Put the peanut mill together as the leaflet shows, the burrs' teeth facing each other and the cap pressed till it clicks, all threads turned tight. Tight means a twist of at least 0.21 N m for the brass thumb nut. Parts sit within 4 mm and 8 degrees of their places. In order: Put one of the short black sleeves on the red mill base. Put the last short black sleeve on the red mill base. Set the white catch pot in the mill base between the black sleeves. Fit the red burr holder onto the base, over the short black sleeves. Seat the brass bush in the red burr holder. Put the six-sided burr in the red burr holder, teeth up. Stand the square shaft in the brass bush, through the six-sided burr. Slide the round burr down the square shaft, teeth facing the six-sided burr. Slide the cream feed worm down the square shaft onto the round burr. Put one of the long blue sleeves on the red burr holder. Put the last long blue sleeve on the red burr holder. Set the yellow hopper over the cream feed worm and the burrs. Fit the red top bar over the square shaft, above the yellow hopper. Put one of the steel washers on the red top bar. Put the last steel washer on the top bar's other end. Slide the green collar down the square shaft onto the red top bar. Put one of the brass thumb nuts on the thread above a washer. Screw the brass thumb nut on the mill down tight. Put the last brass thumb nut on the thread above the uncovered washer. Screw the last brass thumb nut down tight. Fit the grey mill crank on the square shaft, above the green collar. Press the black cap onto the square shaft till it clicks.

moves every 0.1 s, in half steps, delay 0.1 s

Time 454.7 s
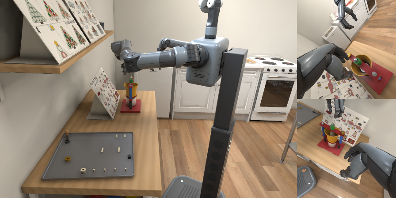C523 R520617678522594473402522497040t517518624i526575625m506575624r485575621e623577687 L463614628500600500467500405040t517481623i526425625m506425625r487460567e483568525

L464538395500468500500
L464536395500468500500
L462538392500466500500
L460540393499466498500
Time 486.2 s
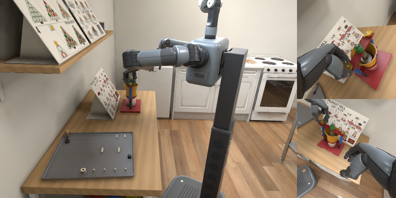C523 R520617678522594473402522497040t517518624i526575625m506575624r485575621e622577687 L472629616500600499584500446021t517476623i525437624m506439624r487459565e483563515

L503498501500594500500i499511497m500508497r500500497e505462459
L503500501502590499500i499512497r500500497
L504498500502578499500r500500497e502448499
L504498500502564499500
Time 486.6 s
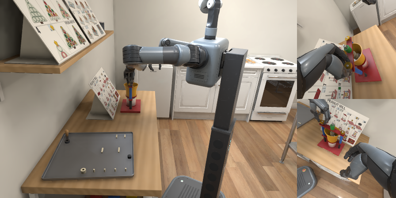C523 R520617678522594473402522497040t517518624i526575625m506575624r485575621e622578687 L473629616500600500530500405020t517475623i525437625m506439624r487459562e484555506

L502500499500560500500i499512496r500500497
L502500499500560500500
L502500499498558501500e494526518
L502500499498560501500t503482495r500499498e493552516
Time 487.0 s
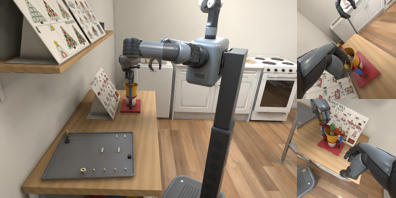C523 R521617678522594473402522497040t517518624i526575625m506575624r485575621e623578687 L473629616500600500485500401020t516475623i525437625m506440624r487459559e484548510

L502500496499572498500
L502498496499586498500
L503498498500590500500r500499499
L503498498500592500500
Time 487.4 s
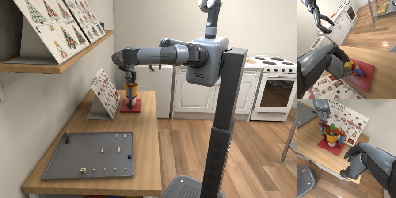C523 R520617679522594473402522497040t517518624i526575625m506575624r485575621e623577687 L473629616501600500427501432020t517475623i525437625m506440624r487458557e482561521

L502498496500594500500e506516590
L502498496498592501500
L502498496499580503500e514496583
L501498494499566503500
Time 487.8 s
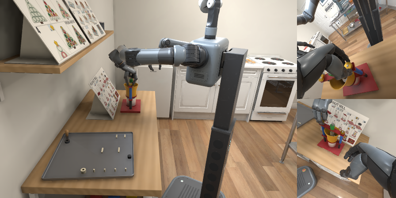C523 R520617679522594473402522497040t517518624i526575625m506575624r485575621e623578687 L474629616501600500401502485020t517475623i525437625m506440624r486458556e484564536

L501498494498542501500
Lt501487497i499510497m500505498
Lt502485497
Lt502483496i499510497m500506498
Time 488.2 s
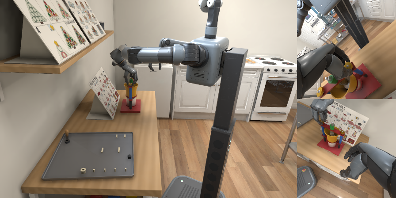C523 R520617679522594473402522497040t517518624i526575625m506575624r485575621e623577687 L474629616502600500401502511020t517476623i525438625m506440624r486458556e486563545

Lt502485496i499509497m500505497
L498498497501492502500t501493499i500504499m500502499
L498498497501480502500t500501500i500499500m500499500
L499498498500462500500i500499500m500499500e490490464
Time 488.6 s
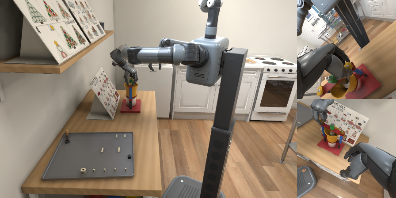C523 R521617679522594473402522497040t517518624i526575625m506575624r485575621e623577687 L474629616501600500400501507021t517476624i525437625m506440625r486458556e486563544

L499498498500444500500t501502500i500498500m500499500
L499500498498424501500t501502500i500498500m500498500
L499500498500406500500t501503500i500496500m500497500e487482402
L497500499502396499500m500498499
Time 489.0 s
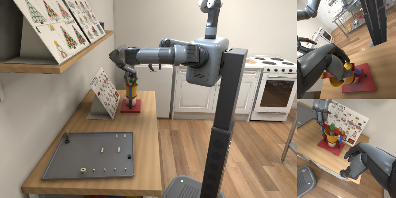C523 R520617678522594473402522497040t517518624i526575625m506575624r485575621e622578687 L474629616500600499408500461027t517479624i525435625m506436625r486458556e483562533

L497498499502394499500t500500499i500498500m500498499
L500498500503406501500t500497500i500499500r500500501e504456427
L501498502503420501500i500498500m500498500r500501502e507442454
L501500502502430499500
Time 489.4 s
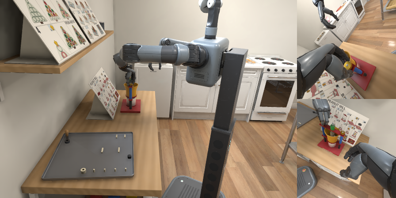C523 R520617678522594473402522497040t517518624i526575625m506575624r485575621e622577687 L473629616500600499458499409029t517479623i525432625m506434624r486458557e483554515

L500500500502434499500m500498500r500501502
L502498499502438499500t499499500m500498500r500501504
L504498500502442499500m500498500r500501506e503518470
L504500500503440501500t500499500r500501506e501560467
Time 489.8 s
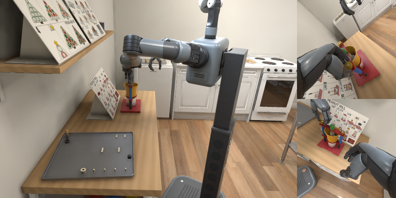C523 R521617678522594473402522497040t517518624i526575625m506575624r485575621e622578687 L473629616501600499505499400030t517477624i526430625m506432624r487459560e484545511

L501502497503428501500
L497500499503418501500t500499500r500500502
L499498503501408502500t500499500r500500501
L502498503500400500500r500500501e493536549
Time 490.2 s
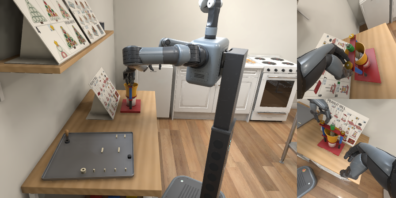C523 R520617678522594473402522497040t517518624i526575625m506575624r485575621e622578687 L472629615501600500559499419029t517477624i526430625m506431624r487460565e484556507

L501498502500398500500r500500501
L500500500499398503500e494524579
L502502499498412501500
L502500499498432501500t500498500
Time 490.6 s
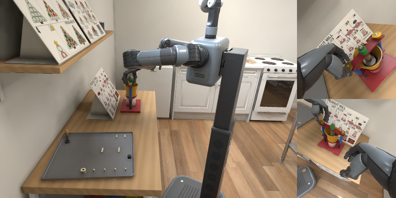C523 R521617678522594473402522497040t517518624i526575625m506575624r485575621e623577687 L472629616500600501598500482030t517477624i526430625m506431624r487460566e483563519

L502500499498460501500
L502500499497486499500t501497500
hold
L499500498500500500500t501497499
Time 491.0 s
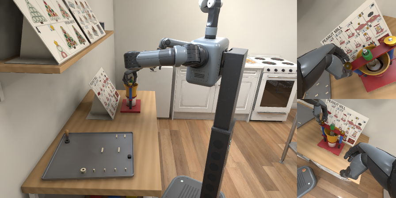C523 R521617678522594473402522497040t517518624i526575625m506575624r485575621e623577687 L473628616500600500600500507029t516477624i526430625m506431624r487460566e483567528

Lt501497499
Li500503500m500501500
L498500501500502500500t500499500i499506500m500505500
L497500502500506500500
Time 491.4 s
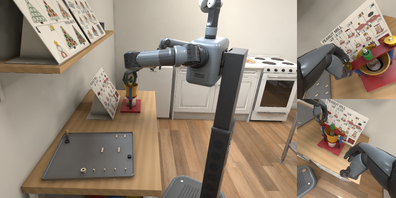C523 R521617678522594473402522497040t517518624i526575625m506575624r485575621e623577687 L473629615500600500600500507028t517476623i525432625m506431624r487460566e483567528

L497500502500510500500i499506500m500505500
L498500501500516500500t501499500i499506500m500505500
L500502500500528500500i499506500m500505500
L500502500500540500500i500501499m500505500
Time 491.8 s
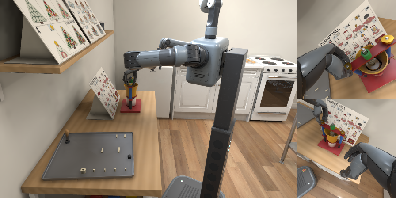C523 R521617678522594473402522497040t517518624i526575625m506575624r485575621e623577687 L472629616499600500600500497024t516478624i525438626m506438625r487460566e483566526

L501502502500560500500t500496500i500504499m500501500e498478452
L503502501499580498500t500488498i499507498m500502499r500500499
L503500501501590497500t501481496i499511497m500505497r500500497
L503500501502592499500t501478494i499513496m500507496e507472439
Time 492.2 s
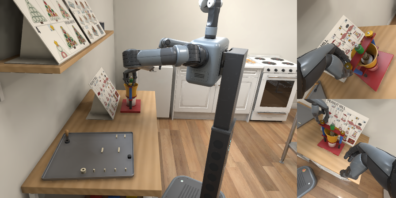C523 R521617678522594473402522497040t517518624i526575625m506575624r485575621e622577687 L472629616500600499586500449022t517477624i525438626m506439625r487460566e483562516

L502500499502592499500r500500497
L502500499502592499500i499515496m500508497r500500497
L502500499502580499500i499515495e502448496
L502500499500568500500r500500497
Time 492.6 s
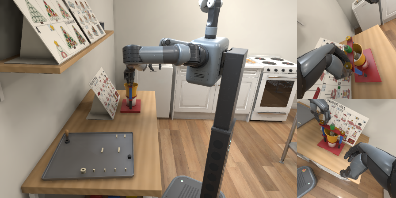C523 R521617678522594473402522497040t517518624i526575625m506575624r485575621e623577687 L473629616500600500527500404020t516476624i525438626m506440624r487460561e484552507

L499500498500562500500
L499500498499558498500r500499497
L499500498497558499500e495526515
L499500498500560500500e494568506
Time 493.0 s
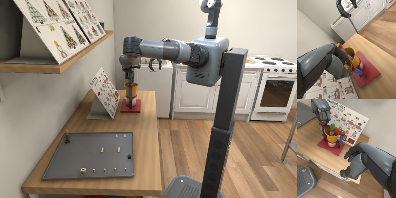C523 R521617679522594473402522497040t517518624i526575625m506575624r485575621e623577687 L473629616500600500487500401020t516476624i525439626m506440624r487459559e484547511

L498500497499568498500t503479495r500499498
L498500497499582498500
L499500498499590498500
L499500498499592498500
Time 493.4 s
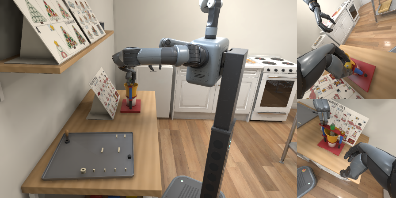C523 R521617678522594473402522497040t517518624i526575625m506575624r485575621e623577687 L474629616500600501436501423020t517475624i525438626m506440624r487458557e483559516

L499500498497594499500
L499500498498592501500e510510597
L499500498498584501500
L499500498497570499500e517492577
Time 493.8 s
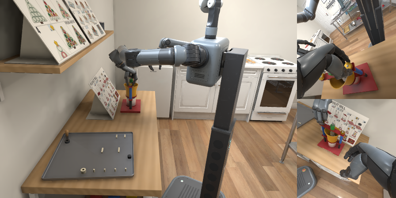C523 R521617678522594473402522497040t517518624i526575625m506575624r485575621e622577687 L474629616500600501402501482020t517475624i525438626m506440624r487458556e484564534

L497500499497548499500
L497500499
hold
hold
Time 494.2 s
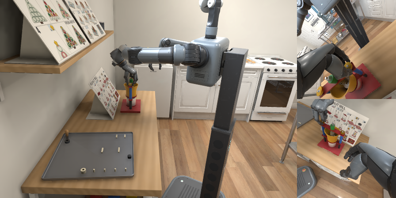C523 R521617678522594473402522497040t517518624i526575625m506575624r485575621e622577687 L474629616501600500400501510020t517475624i525438626m506440624r487458556e486564545

Lt501481495r500499500
L497500499500492500500t500491498i499507498m500504498
L498500501500478500500t500501500i500499500m500500501r500501500
L498500501500460500500m500499500r500501500
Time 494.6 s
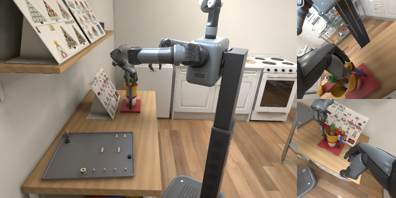C523 R521617678522594473402522497040t517518624i526575625m506575624r485575621e622577687 L474629616501600500400501505021t516476624i525437626m506439625r486457556e486564544

L498500501500442500500t501502500i500498500m500499500e486496443
L498500501499420498500t501502500i500498500m500498499
L500498500499404498500t501503500i500497500m500497500e487482407
L499498498500396500500t500503500i501493499m500493500r500501504
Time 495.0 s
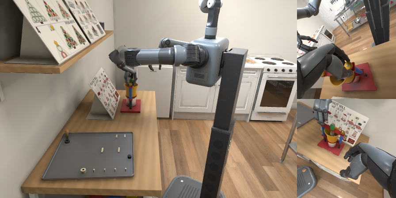C523 R520617678522594473402522497040t517518624i526575625m506575624r485575621e622578687 L473629616500600500415500448027t517478624i525433626m506437625r487458556e482562527

L501498497502398499500t500501500i501494498m500494500r500501505
L503498501502410499500t500497500i500497499r500500507e504456434
L503500501502422499500i500501500r500501506e505442462
L501500502502428499500i500502500r500501505
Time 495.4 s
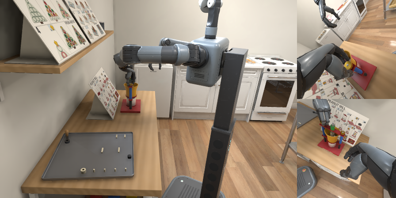C523 R520616678522594473402522497040t517518624i526575625m506575624r485575621e622577687 L473629616500600499461499408032t517479624i526428625m506431625r487459562e483556514

L503502501502432499500i500502500
L503500501502438499500t499499500e505496481
L504500500502440499500
L502500499500432500500
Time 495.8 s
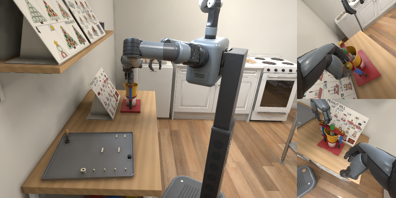C523 R521617678522594473402522497040t517518624i526575625m506575624r485575621e622577687 L473629616500600499510499400030t517477624i526430625m506431625r487460566e484548509

L498500501500420500500
L498500501500410500500t501498499
L499500503501404502500
L498500501501398502500
